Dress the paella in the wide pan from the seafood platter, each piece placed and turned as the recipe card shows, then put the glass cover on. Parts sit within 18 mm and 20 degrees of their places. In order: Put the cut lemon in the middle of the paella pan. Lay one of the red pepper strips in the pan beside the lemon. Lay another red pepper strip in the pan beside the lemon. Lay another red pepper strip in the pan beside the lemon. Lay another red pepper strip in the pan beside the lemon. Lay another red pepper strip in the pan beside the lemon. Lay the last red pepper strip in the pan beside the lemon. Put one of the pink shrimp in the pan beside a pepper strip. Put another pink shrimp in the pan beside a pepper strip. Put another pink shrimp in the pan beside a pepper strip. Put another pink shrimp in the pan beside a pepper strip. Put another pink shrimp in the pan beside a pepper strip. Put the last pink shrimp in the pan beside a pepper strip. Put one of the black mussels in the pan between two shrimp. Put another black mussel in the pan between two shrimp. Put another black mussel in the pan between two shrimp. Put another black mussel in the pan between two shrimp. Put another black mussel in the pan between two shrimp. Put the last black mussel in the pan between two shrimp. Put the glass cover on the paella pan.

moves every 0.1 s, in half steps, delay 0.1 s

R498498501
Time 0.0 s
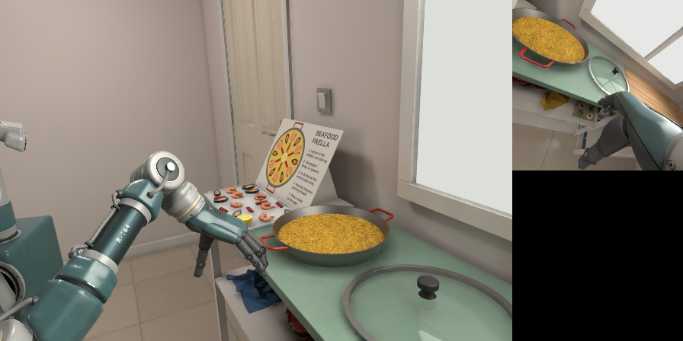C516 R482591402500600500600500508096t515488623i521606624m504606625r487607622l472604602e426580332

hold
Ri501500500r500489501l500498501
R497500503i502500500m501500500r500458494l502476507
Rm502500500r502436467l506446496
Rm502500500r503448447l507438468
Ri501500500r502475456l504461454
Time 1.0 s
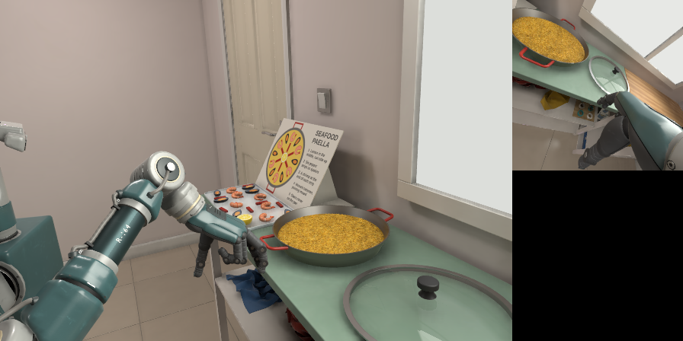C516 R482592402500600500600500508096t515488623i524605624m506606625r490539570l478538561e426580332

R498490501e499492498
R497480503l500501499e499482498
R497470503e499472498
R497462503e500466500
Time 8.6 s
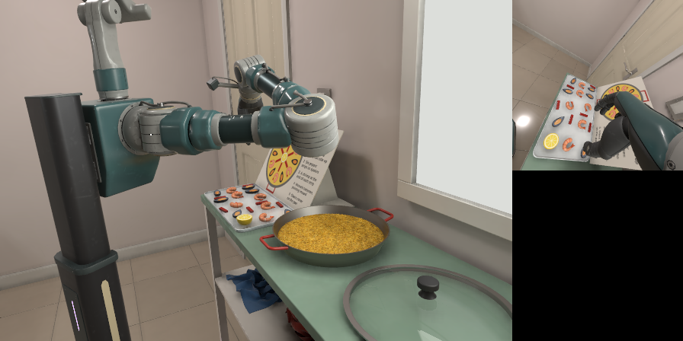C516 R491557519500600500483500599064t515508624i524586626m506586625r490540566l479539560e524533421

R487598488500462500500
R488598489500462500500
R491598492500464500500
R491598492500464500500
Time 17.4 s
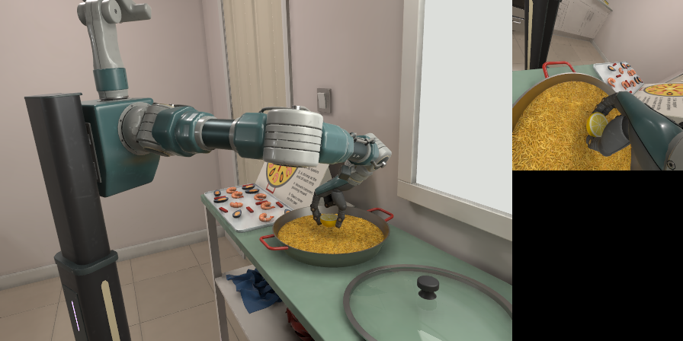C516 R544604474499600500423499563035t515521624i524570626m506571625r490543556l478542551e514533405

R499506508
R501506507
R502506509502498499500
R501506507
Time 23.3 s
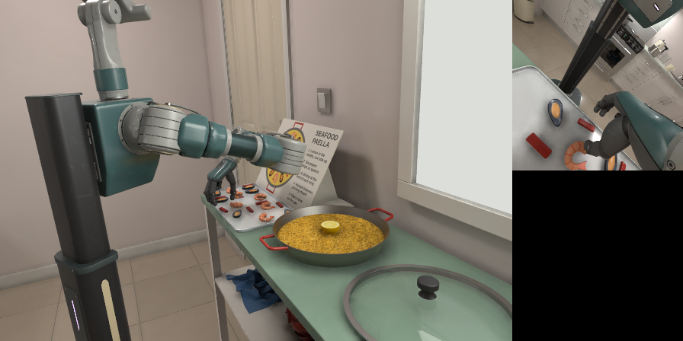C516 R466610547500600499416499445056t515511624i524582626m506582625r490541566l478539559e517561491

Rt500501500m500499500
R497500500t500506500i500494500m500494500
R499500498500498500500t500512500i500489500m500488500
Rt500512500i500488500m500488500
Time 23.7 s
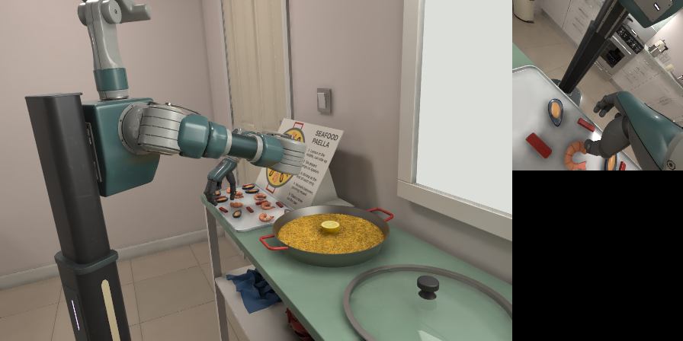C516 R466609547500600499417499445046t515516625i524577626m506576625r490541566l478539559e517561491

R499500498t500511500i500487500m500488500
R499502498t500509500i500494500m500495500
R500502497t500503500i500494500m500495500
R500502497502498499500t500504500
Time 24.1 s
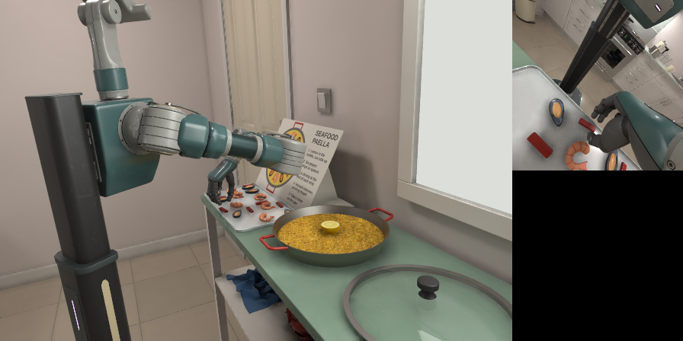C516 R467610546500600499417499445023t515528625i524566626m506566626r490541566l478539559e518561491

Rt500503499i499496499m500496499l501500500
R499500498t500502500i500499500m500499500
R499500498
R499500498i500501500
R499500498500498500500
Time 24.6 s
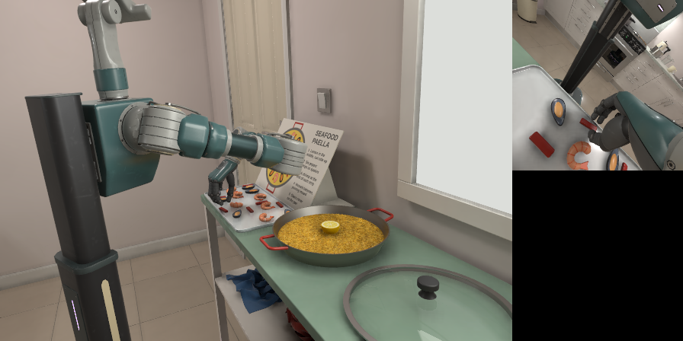C516 R467610546500600500417500444019t515530625i524563626m506563625r490541566l479539559e518561490

R499508498
R499522498
R499526498
R496520498
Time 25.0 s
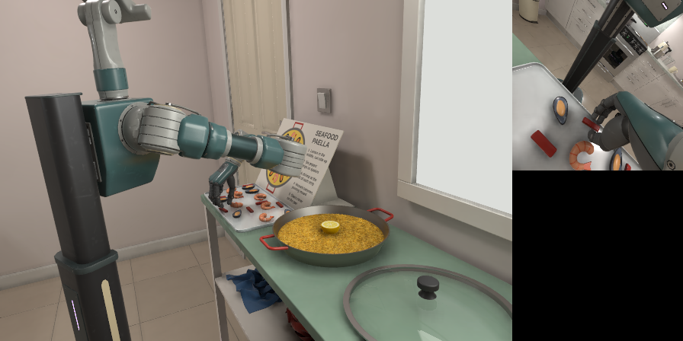C516 R467614546500600500418500443019t515530625i524564625m506563626r490541566l479539559e517563490

R497512500
hold
R504502505
R509504508m500502501
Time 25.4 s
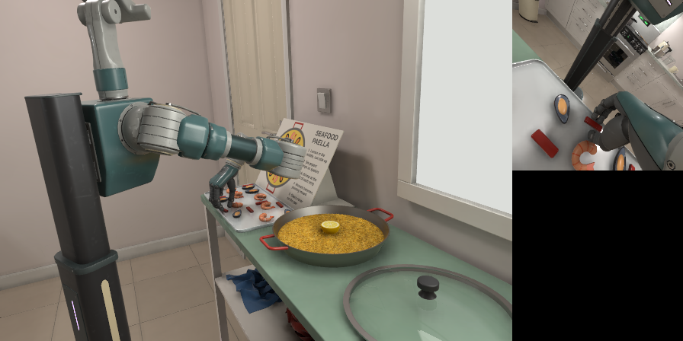C516 R467615546499600500418500443019t515530625i524564625m506563625r490541566l479539559e517563490

R515504511
R519504513
R517504514e501490507
R512504511m501501501
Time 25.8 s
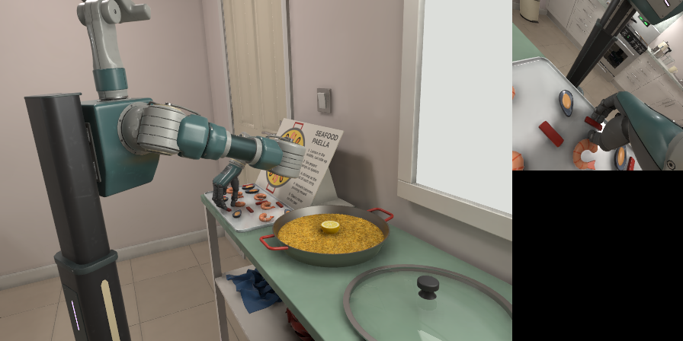C516 R471615548499600500418499443020t515530625i524564625m506564625r490541566l479539559e517562491

R505496506m501500501
R501486502
R494476502
R481470506m499499499
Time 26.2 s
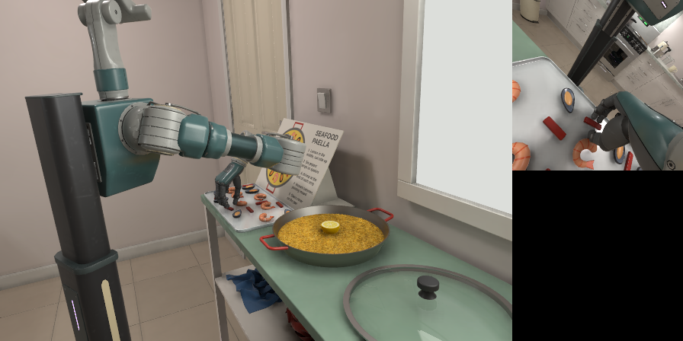C516 R472612549500600500418500443020t515530625i524564625m507565626r490541566l479539559e517561492

R480476507
R487488503
hold
hold
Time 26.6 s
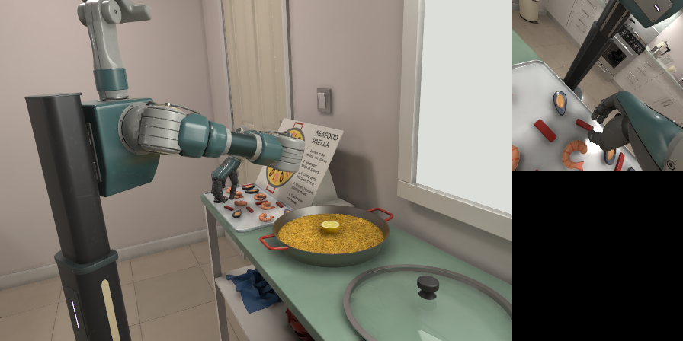C516 R469609550500600500418500443019t515530625i524564625m506564625r490541566l479539559e517560493

R499500498
R501508492500492500500
R503520485500486500500
R501528486
R498530494
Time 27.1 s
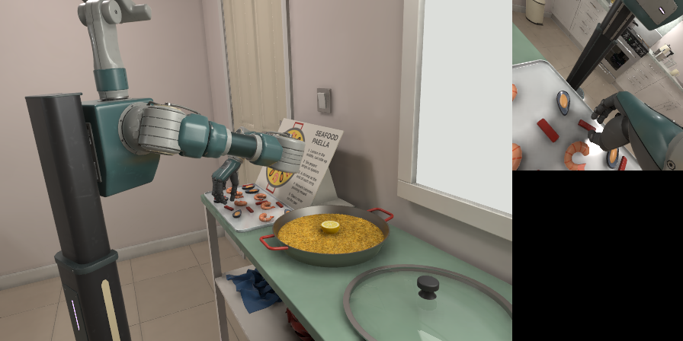C516 R470612548500600500421500438019t515530625i524564625m506564625r490541566l479539559e517561492

R497524500
R497516500
R497508500
hold
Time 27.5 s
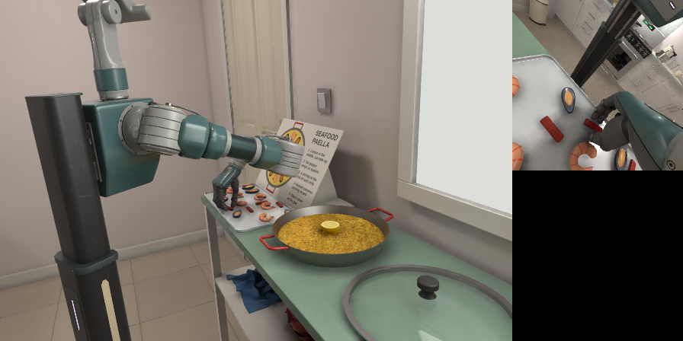C516 R470616548500600500421500438019t515530624i524564625m506564625r490541566l479539559e516563492

hold
Rt499505500i500495500m500496500
hold
Ri500495500m500496500
Rt499506499i500495500m500495500
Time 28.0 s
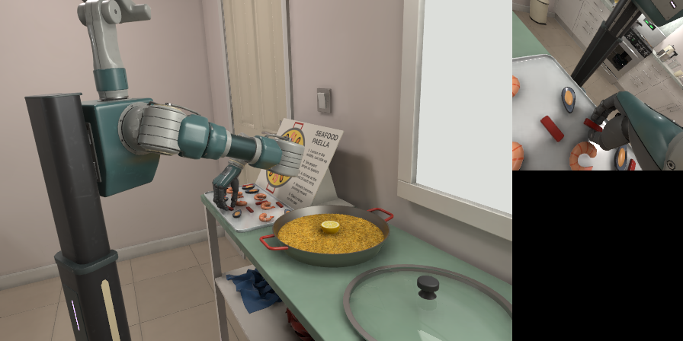C516 R470616548500600500421500438014t515531625i524560625m506560625r490541566l479539559e516563492

Rt500505499i500498500m500499500
Rt500510498i499497499m500498499r500500498l500500499
Rt501513496i499496498m500497498r500500497l500500497
Rl501500497
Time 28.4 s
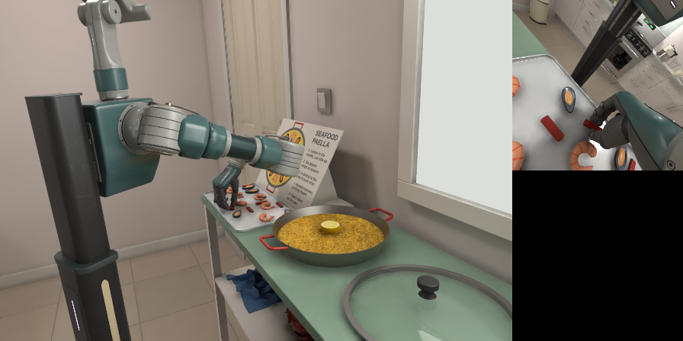C516 R470616548500600500421500438010t515533625i523557625m506558625r490541564l479539558e516563492

R496502498i499495498m500495498r500500497
R497492497r500500497l501501498
R497478497l500500498
R497462500r500500497l500500498
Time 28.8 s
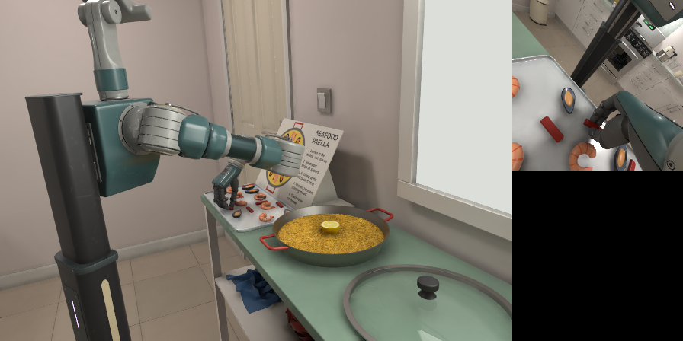C516 R470614548500600500421500438008t515534624i523558625m506558625r490541561l479540555e516562492

R505454493500498500500l500500498
R519450479500496500500e518470484
R539456459500494500500r500501497l500501498
R555464445500492500500
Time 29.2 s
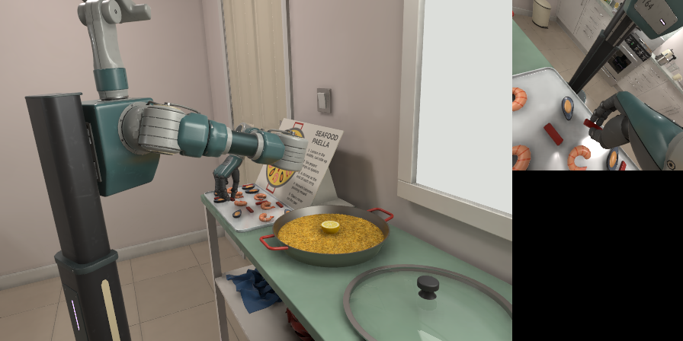C516 R474604544500600500423500436008t515535624i523558625m506558625r490541558l479540553e520557488

R566472433497492500500
R571480429497494500500r500501499l500501499e534466423
R574488426500494500500e532456420
R574494426500494500500e523468420
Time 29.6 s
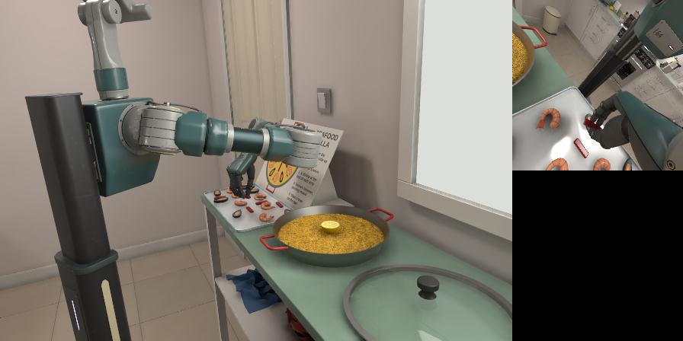C516 R490600529500600500426500432008t515535624i523558625m506558625r490542556l478541551e527550472

R572498425499494498500r500501499e515482422
R572500425499492498500e511474424
R574500426499492498500e509466424
R572498428500494500500e503474426
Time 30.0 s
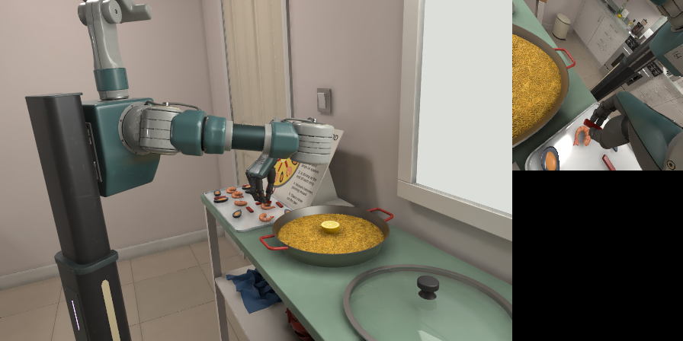C516 R506600513500600500430500428008t515535624i523558625m506558625r490543556l478542551e530544455

R572500428500494500500e498482430
R574502426499494498500
R574502426499494498500
R571504426499492498500
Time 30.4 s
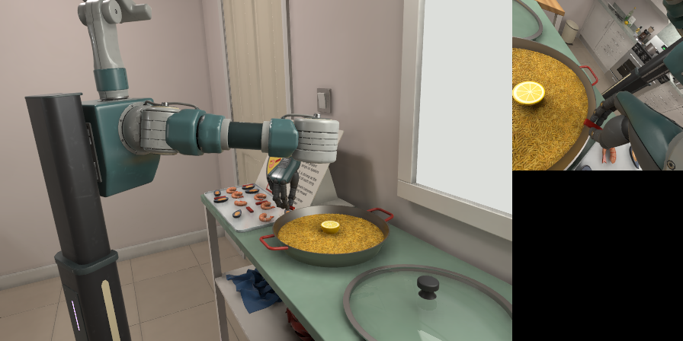C516 R522600497499600500433500425008t515535624i523558625m506558625r490543556l478542551e529541440

R565508434499492498500
R552512447499494498500
R535512464499496498500
hold
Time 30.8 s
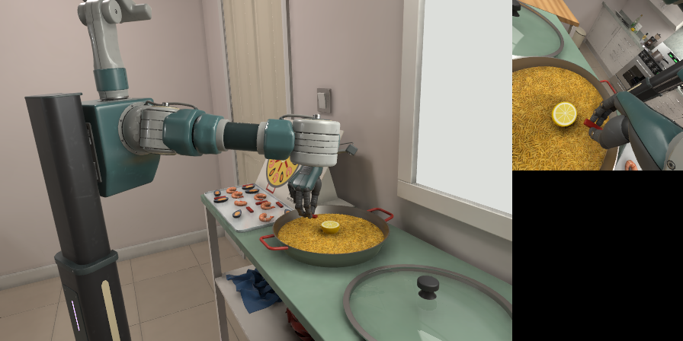C516 R535603485500600500437500422008t515535624i523558625m506558625r490543556l478542551e527540432

R500500497
hold
hold
R497510497
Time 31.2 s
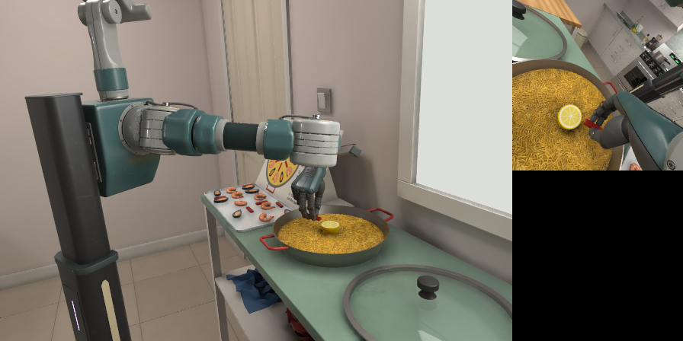C516 R535603485500600499437500422008t515535624i523558625m506558625r490543556l478542551e527540431

R496520495
R496528495
R497528500
R497524500
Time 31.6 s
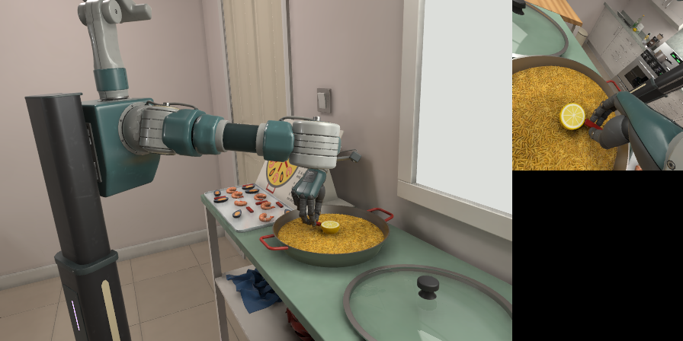C516 R535608484500600499437500422008t515535624i523558625m506558625r490543556l478542551e527542432

R497516500
hold
hold
hold
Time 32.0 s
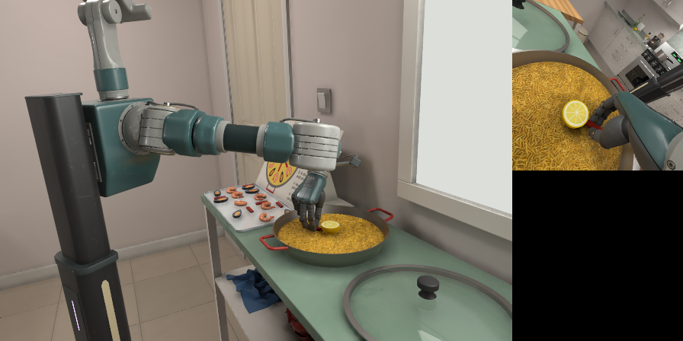C516 R535610484500600499437500422008t516535624i523558625m506558625r490543556l478542551e527543432

Rt500505499i500497499m500498499
R497496500t500499500i500499500m500499500
R497494500i500501500m500501500
R497488500t500499500i500502500m500502500
R497474500t500499500i500503500m500503500
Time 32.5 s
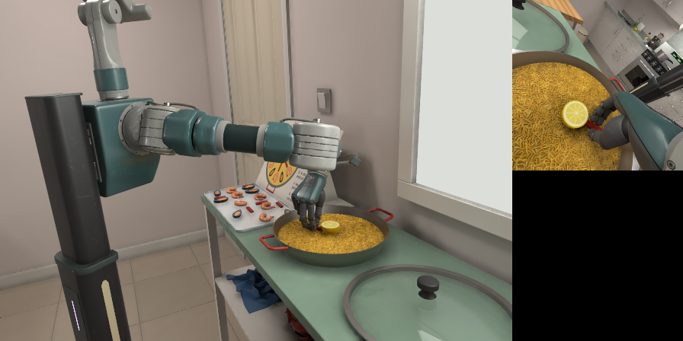C516 R535609484500600499437500422012t515532625i523559625m506560625r490543556l478542551e527542432

R495460504t500498500i500503500m500503500e502484499
R478460524500508500500t500497500i500503500m500503500
R459468548500516500500t500498500i500503500r500500503l501498502
R442478571500520500500r500499504l501497503
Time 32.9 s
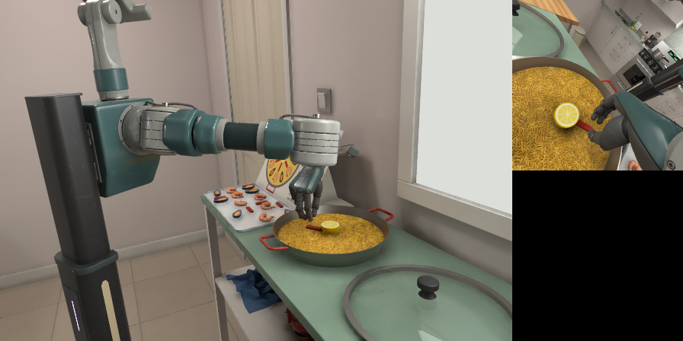C516 R531602489500600500433500426018t515530625i523562625m507563625r490542556l478541551e528540434

R433486584500520500500m500501500r500498507l500498505
R428492588500520500500r500499504l500499504
R428494588500520500500r500500504e507508570
R426496589501520502500r500500502l501500502e504508573
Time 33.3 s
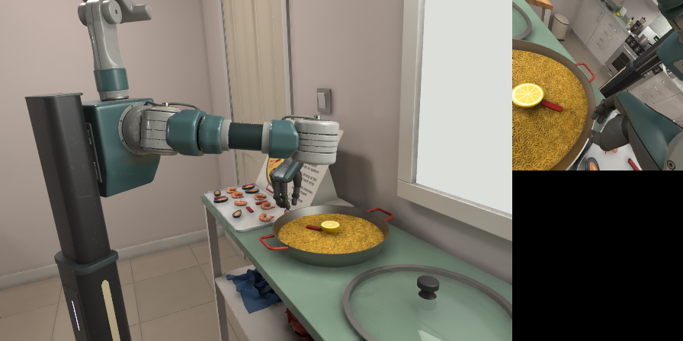C516 R517600508500600499423500437019t515530625i523564625m507564625r490541563l478539557e530543448

R426500589501520502500r500500502e500514574
R426504589500520500500r500500502l500500502e496518575
R429508590500522500500e493514577
R428516588501520502500r500499501e489516576
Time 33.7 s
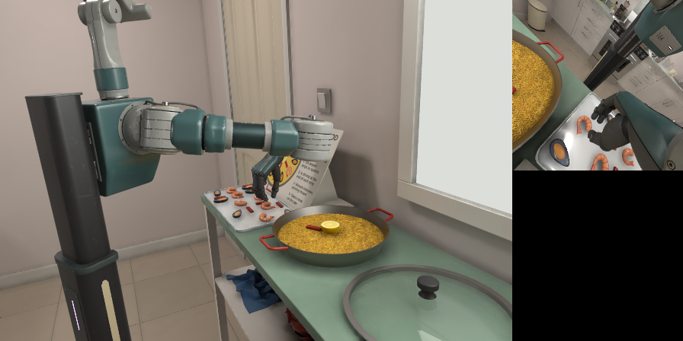C516 R502601527500600499414499449019t515530625i523564625m507564625r490541565l478539559e529546465

R434524583503520500500r500499501l500500501
R447536567502520499500
R461540547502520499500
R477528522
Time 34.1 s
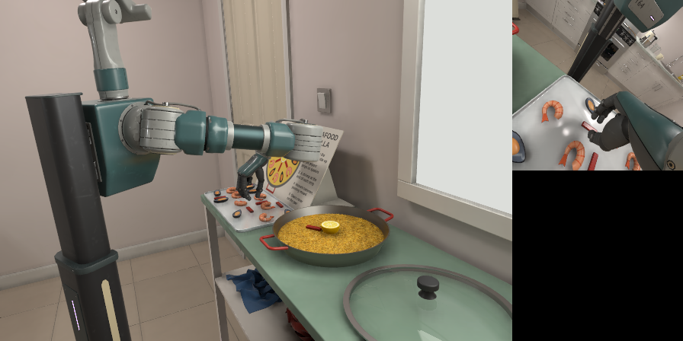C516 R490608542500600499407499462019t515530625i523564625m507564625r490540566l478539559e526551477

R492510507503504500500
hold
hold
R499510493
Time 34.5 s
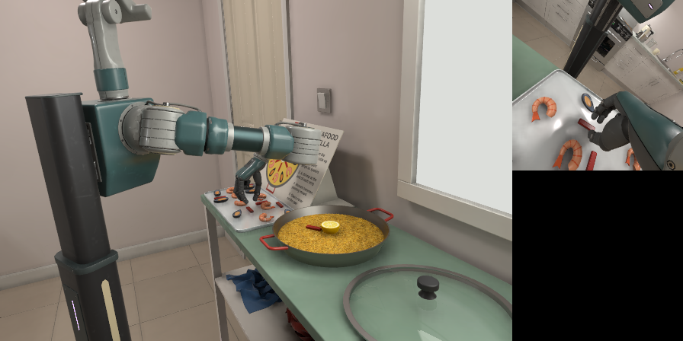C516 R490609543500600500407500464019t515530625i523564625m507564625r490540566l478539560e526551477

R501520489
R499526490
R497528497
R497524500
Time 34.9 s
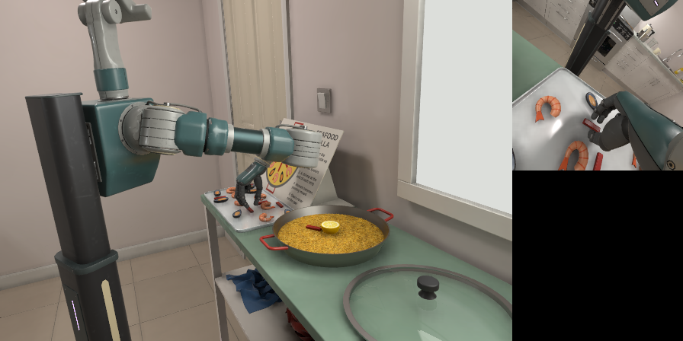C516 R490614541500600500407500464019t515530625i523564625m507564625r490540566l478539560e525554476

R497516500
R497508500
hold
hold
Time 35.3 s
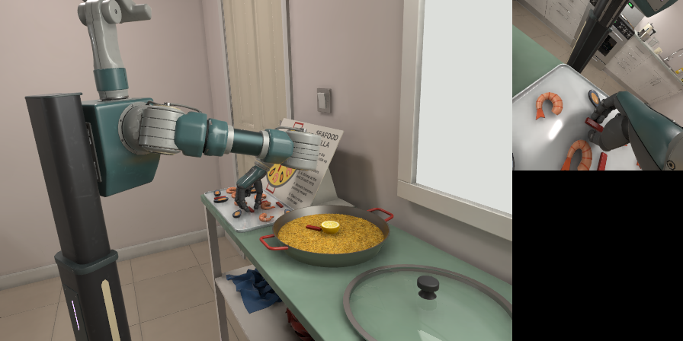C516 R490616541500600500407500464019t515530625i523564625m507564625r490540566l478539560e525555476

Rt500505500i500495500m500496500
hold
Rt499506500i500495500m500496500
Rt499507499i500496500m500495500
Rt500505499i500499500m500499500
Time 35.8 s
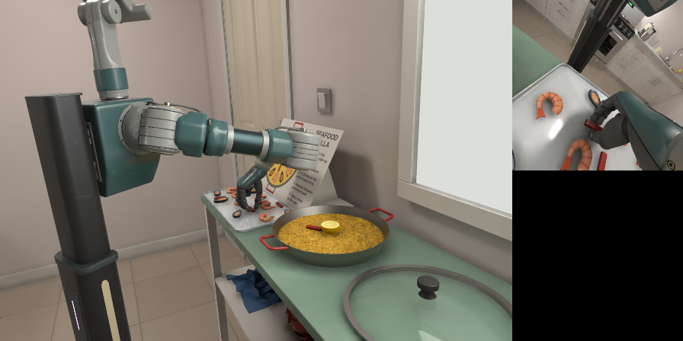C516 R490616541500600500407500464011t515532625i524558626m507559625r490540566l478539560e525555476

Rt500509497i500497499m500498499r500500498l501501499
Rt501512496i499496498m499497498r500500497l501501497
Ri499495498m499496498
R496498498m499495498r500500497l501500497
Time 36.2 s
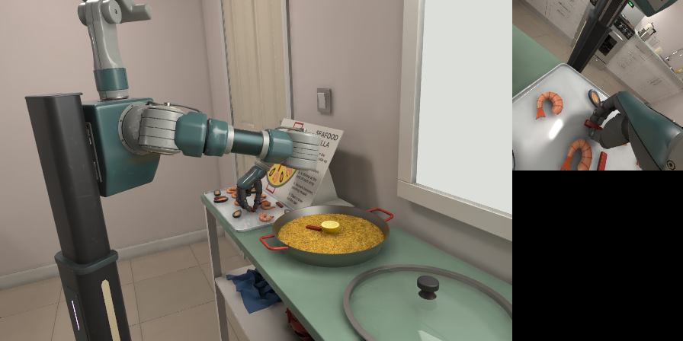C516 R490616541500600500407500464009t515535624i524558625m506559625r490540564l479540558e525555476

R496488498m500495498r500500497l500500498
R496476498l500500498e504484499
R497464500i499494498r500500497l500500498
R506456492500504500500
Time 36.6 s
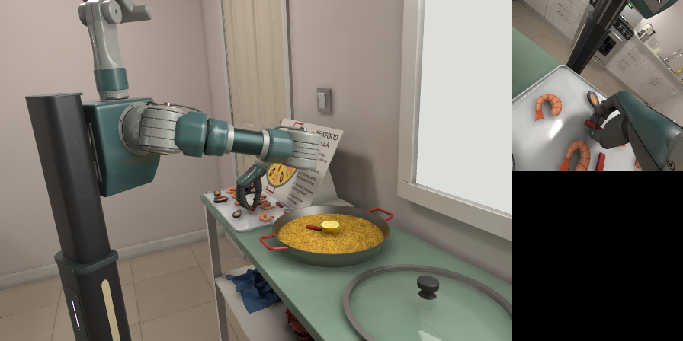C516 R490613541500600500407500464009t515535624i523558625m506558625r491540561l479540555e526552476

R520452480500512500500r500500497l500501498
R538456462500516500500
R555464448498518501500
R567472437498518501500r499501499l500501498e513474420
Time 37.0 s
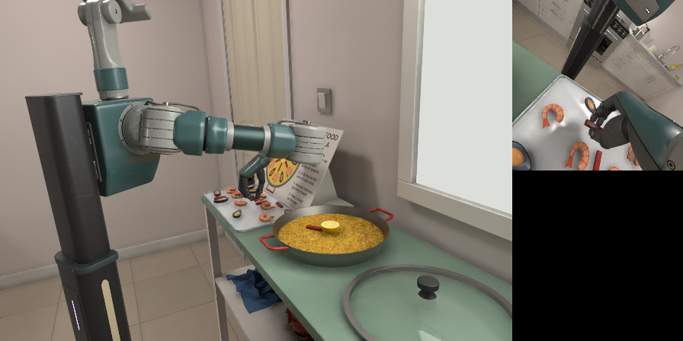C516 R496604535500600500404500472009t515535624i523558625m506558625r491540558l479541553e529548465

R573480432500518500500
R572488430500518500500
R572494430499518498500r500502499
R574498429499518498500
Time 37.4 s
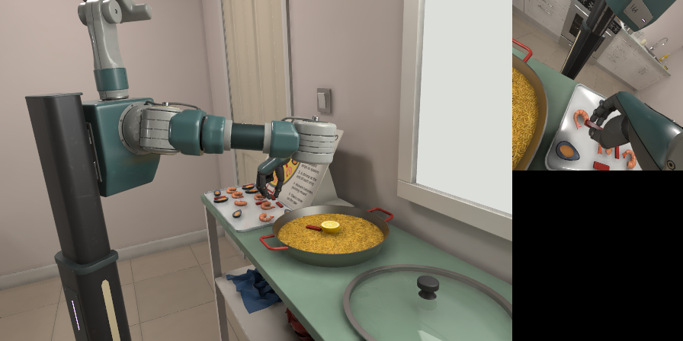C516 R512600521499600500401499485008t515535624i523558625m506558625r490541557l478541551e530544447

R575498431499518498500
R575500431500518500500
R575502431500518500500e491482450
R574504429499518498500e491482455
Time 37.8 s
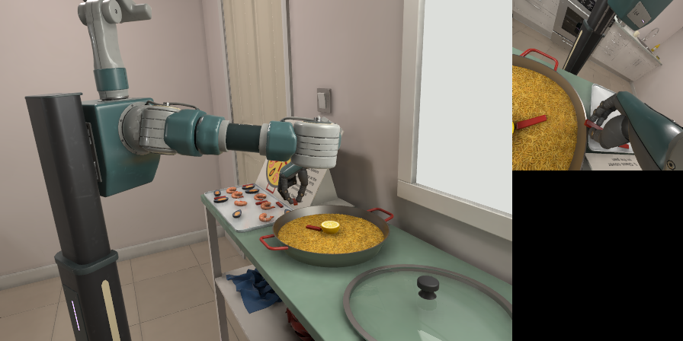C516 R530600504499600500400499500008t515535624i523558625m506558625r490542556l478541551e527541433

R573504432499516498500e490492464
R564508437500516500500
R554512449500518500500
R534510466499514498500
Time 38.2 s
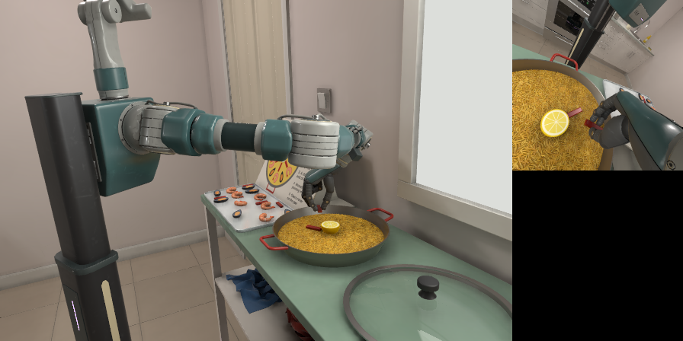C516 R545602490499600500401499513008t515535624i523558625m506558625r490542556l478541551e525540426

R514504485
hold
hold
hold
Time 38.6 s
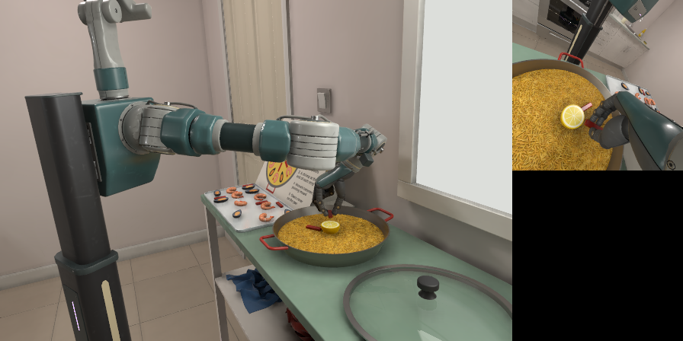C516 R547603489499600500401499516008t515535624i523558625m506558625r490542556l478541551e525540426

hold
R496510498
R493522498
R493530498
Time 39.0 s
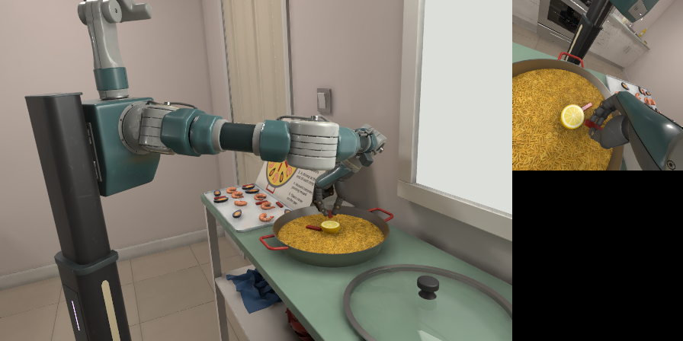C516 R547604488499600500401499516008t515535624i523558625m506558625r490542556l478541551e525540426

R494530500
R497524500
R497516500
hold
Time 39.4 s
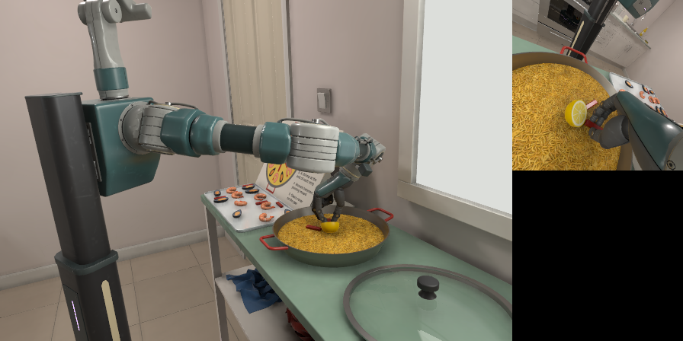C516 R546610488499600500401499516008t515535624i523558625m506558625r490542556l478541551e525542426

hold
R497500500500502500500t500507499i499496499m500496499
R497498500t500502500i500499500m500499500
R497494500t500499500i500501500m500501500
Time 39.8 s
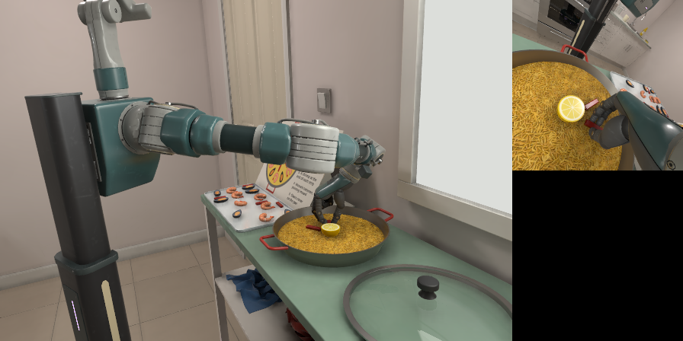C516 R546610488499600500401499516009t515535625i523558625m506558625r490542556l478541551e525542426

R497490500i500501500m500501500
R497472500t500499499i500502499m500502499
R493458504t500498500i500503500m500503500
R476458521500510500500t500497500i500503500m500503500
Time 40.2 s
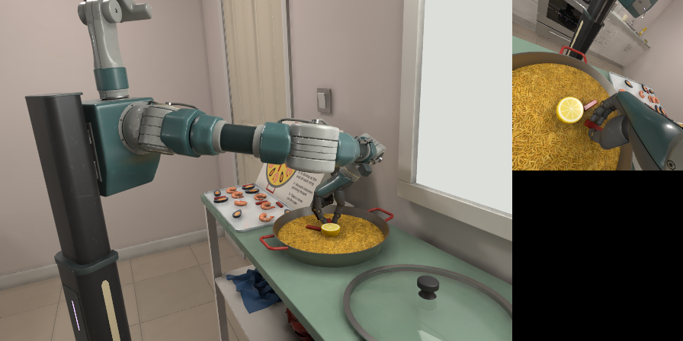C516 R546607488499600500401499516013t515533624i524560625m506560625r490542556l478541551e525541425

R456468541500522500500i500503500r500499501l500499501
R437480562500528500500i500502500r500497503l501498503
R425488572500528500500m500501500r500498506l500498505e501496502
R419492577500528500500e505498512
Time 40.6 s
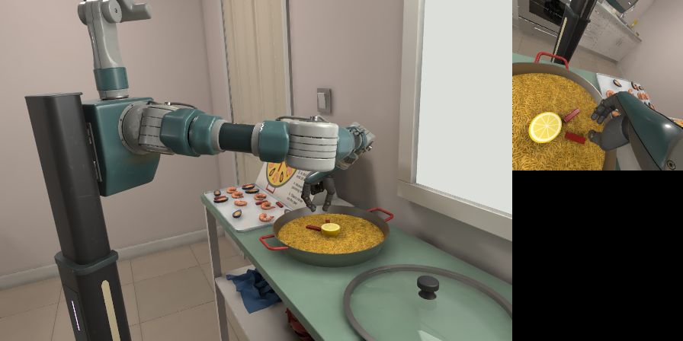C516 R537601498500600500405500532018t515530624i524563625m506563625r490540558l479540553e525540425

R417492579500528500500i500501500r500500503l500500502e506502516
R416496580501528502500r500500502l501500502e508506525
R419498580503528500500r500500502
R419498580502528499500r500500502
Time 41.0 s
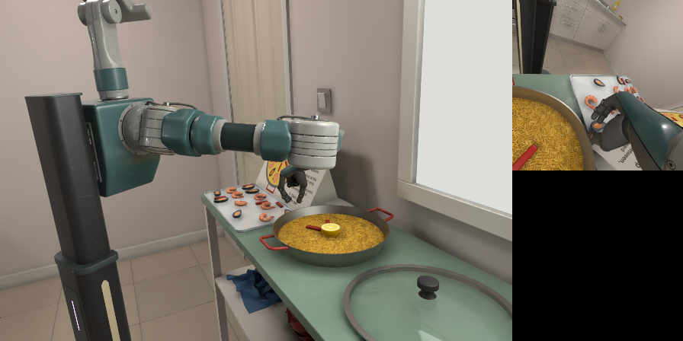C516 R518600518499600500415500552019t515530624i524564625m506564625r490540563l479539557e526541430

R417500579500528500500r500500502l500500502
R416500580500528500500r500500502
R417500579502530499500l500500502e511504556
R419498580503530500500
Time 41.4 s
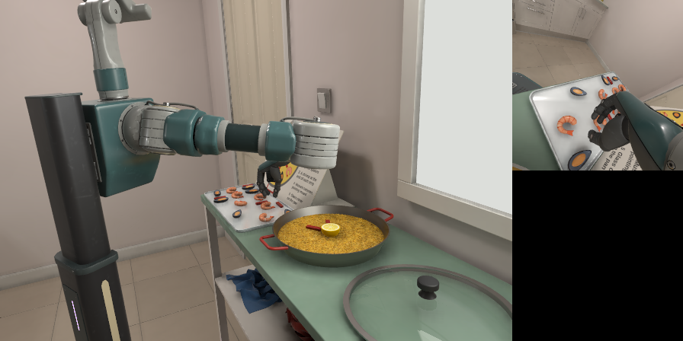C516 R503600533500600499426500567019t515530624i524564625m506564625r490540565l479539559e529543441

R419498580503528500500
R417500579502528499500
R417500579502528499500
R419504580500528500500
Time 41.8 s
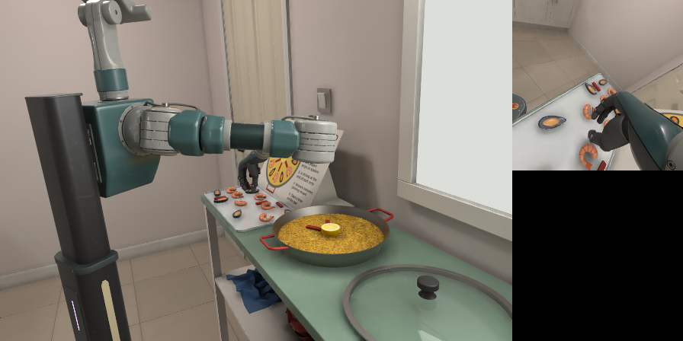C516 R486600550500600500441500581019t515530624i524564625m506564625r490540566l479539559e530544458

R419510580500528500500
R420518579502528499500e478520600
R425526572502528499500e471522596
R439536558502528499500
